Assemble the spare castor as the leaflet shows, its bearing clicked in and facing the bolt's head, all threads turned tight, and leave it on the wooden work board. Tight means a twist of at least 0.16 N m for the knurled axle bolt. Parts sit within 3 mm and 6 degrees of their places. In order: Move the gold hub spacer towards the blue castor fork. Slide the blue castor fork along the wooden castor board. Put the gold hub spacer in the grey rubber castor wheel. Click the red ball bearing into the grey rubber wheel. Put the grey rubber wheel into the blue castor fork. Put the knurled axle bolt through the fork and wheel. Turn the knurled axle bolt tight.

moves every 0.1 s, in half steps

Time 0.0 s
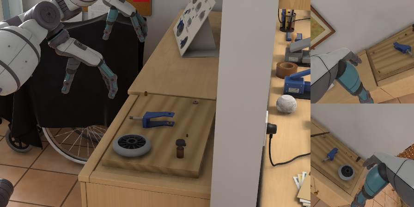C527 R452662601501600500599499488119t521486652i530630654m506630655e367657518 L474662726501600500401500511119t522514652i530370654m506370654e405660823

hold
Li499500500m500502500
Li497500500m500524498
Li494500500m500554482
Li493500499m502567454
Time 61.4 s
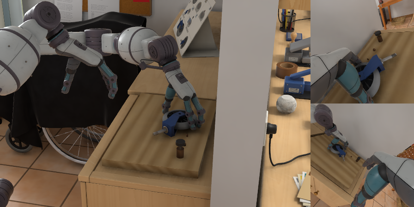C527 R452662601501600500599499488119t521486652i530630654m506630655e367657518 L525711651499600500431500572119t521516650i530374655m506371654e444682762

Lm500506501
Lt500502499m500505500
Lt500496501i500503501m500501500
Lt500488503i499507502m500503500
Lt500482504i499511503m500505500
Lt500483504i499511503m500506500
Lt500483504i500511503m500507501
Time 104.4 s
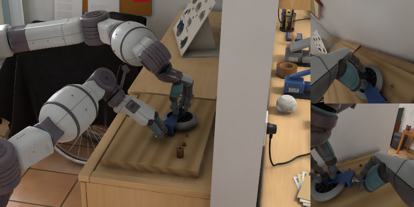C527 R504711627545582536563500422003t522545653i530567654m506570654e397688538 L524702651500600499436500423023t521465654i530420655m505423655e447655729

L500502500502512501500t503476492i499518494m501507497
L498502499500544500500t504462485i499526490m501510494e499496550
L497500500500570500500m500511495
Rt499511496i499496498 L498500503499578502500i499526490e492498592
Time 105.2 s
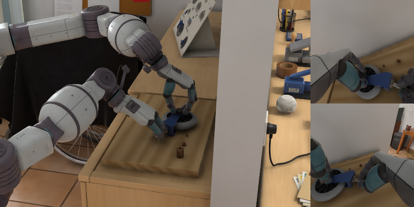C527 R504711627545582536563500422003t521545653i529567654m506570654e396688538 L524703652500600501400500504018t524462653i531421655m505426654e445657755

L500500500497540500500
L498500499497536500500
L498500499497532500500t499465486i498528489e496506522
L498500499499522502500
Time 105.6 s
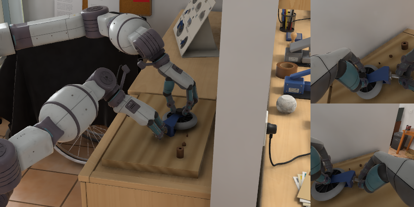C527 R504711627545582536563500422003t521545653i529567654m506570654e396688538 L524703652501600500404501527018t525462653i531421655m505426653e444659761

L498500499499516502500
L498500499499514502500
L498500499499514502500
L498500499499514502500
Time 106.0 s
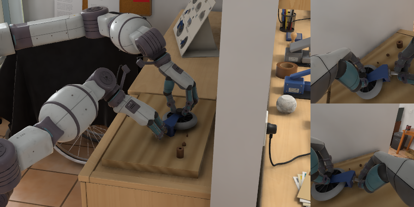C527 R504711627545582536563500422003t521545653i529567654m506570654e396688538 L524703652501600500407501536018t525462653i531421655m505426653e444660763

L498498499499512502500t497466486m502508497
R500500500 L500500500500496500500
hold
hold
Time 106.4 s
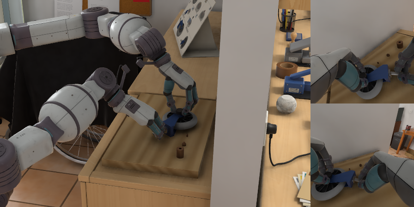C527 R504711627545582536563500422003t521545653i529567654m506570654e396688538 L524703652501600500406501535018t525462653i531421655m506426654e444661763

hold
hold
L500500500500510503500t496466486
L500500500500516503500
hold
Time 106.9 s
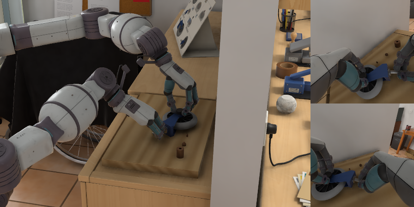C527 R504711627545582536563500422003t521545653i529567654m506570654e396688538 L524703652500600500408500540018t525462653i531421655m506426654e443661763

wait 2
Rt500506498i500498499m500497499 Lt496482494i499515495m500504498
Rt500501500i500500501m500499500 Lt501500500i500501500m500501500
Rt500499500i500501500m500501500 Lt500501500i500499500m500499500
Ri500501500 L498500499
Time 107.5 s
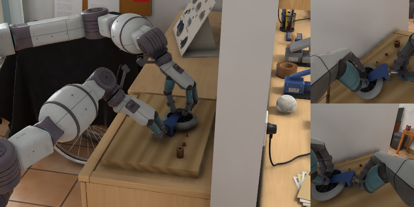C527 R504711627545582536563500422005t521543653i529567654m506571654e396687538 L524703652500600500409500540021t527464653i531419656m506426654e443661763

Rt500499500i500502500m500501500 Lt499500500i500500499m500499500
Ri500502500m500502500 Lt499501500i500500499m500499500
Rt500495500i500506500m500505500 L498500499500502500500t499505500i500496500m500494500
Rt500491499i500513499m500509500 Lt497509500i499494500m501487500
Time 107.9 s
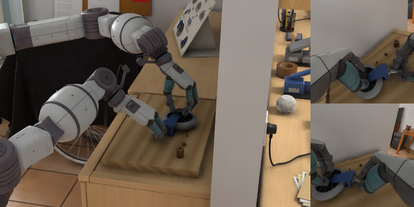C527 R504711627545582536563500422012t521540653i529571654m506574654e396688538 L524703652500600500409500541028t525467653i531416655m506421654e443661763

Rt500488499i500514500m500511500 Lt497510500i499491500m501484500
Rt500493500i500510501 Lt497507500m500488500
Li499497499m500495500
hold
Rm500501501 Lt499501500m500501500
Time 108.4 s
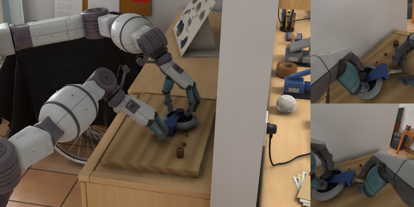C527 R504711627545582536563500422033t521531653i529584655m506584654e396688538 L524703652500600500409500542046t522475653i530409654m506408654e443661763

Lt499500500
hold
R500498500
R500496500 L500498500
R500494500 L500494500
R500482500t500497500i500504500m500503500 L500480500t500504500i500496500m500496500
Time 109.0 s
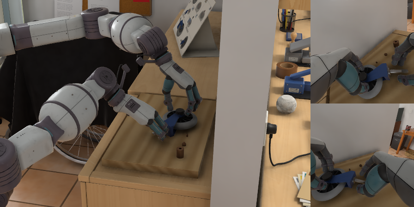C527 R504710627545582536563500422033t521531653i529584655m506585655e397687538 L524702652500600500409500542046t522475653i530409654m506409654e443661763

R500464500t500494500i500507500m500506500 L500464500t500507500i500493500m500493500
R493444502t500490500i500510500m500509500 L494444501e497468498
R484428505t500489500i500511500m500511500 L486426505e494458501
R472420506 L474418508e491456508
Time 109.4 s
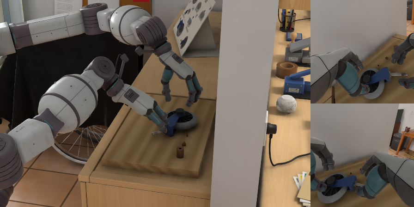C527 R502700628545582536563500422051t521522653i529594655m506594655e398683538 L523691652500600500409500542059t521482653i530402654m506402654e443655763

R463422509 L465422509
R463434509 L463436509
R471452508 L471452508
R484472505 L482472504
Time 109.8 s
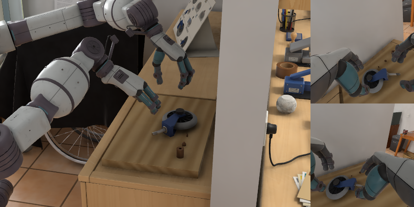C527 R495685629545582536562499422060t521518653i529598655m506598655e398676538 L516677654500600500409501541060t521482653i530402654m506402654e441649766

L494488501
R500498500
hold
hold
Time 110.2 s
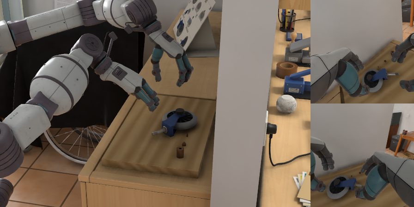C527 R494684630545582536562500422060t521518653i529598655m506598655e398675538 L515675654500600500409500542060t521482653i530402654m506402654e440648766

hold
hold
hold
hold
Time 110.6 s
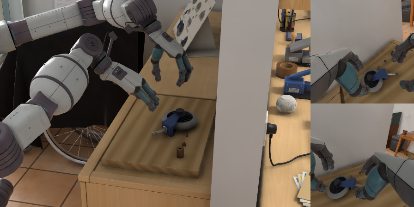C527 R494684630545582536562500422060t521518653i529598655m506598655e398675538 L515675654500600500409500542060t521482653i530402654m506402654e440648766

hold
hold
hold
hold
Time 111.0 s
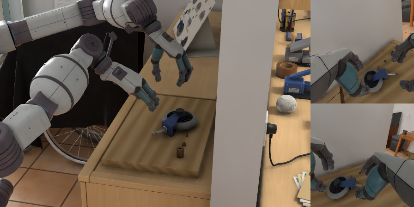C527 R494684630545582536562500422060t521518653i529598655m506598655e398675538 L515675654500600500409500542060t521482653i530402654m506402654e440648766

done
